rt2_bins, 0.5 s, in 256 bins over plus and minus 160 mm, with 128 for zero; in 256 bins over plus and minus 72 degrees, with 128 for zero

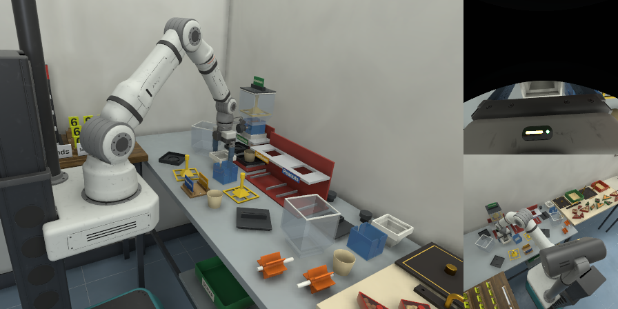R 581 192 61, 0 0 -100, 0 -100 0, 109. Base. Camera -147 -845 585, 56 74 -38, 82 -57 7

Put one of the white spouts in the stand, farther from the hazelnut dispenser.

0 128 128 128 128 128 128 80 128 128 128
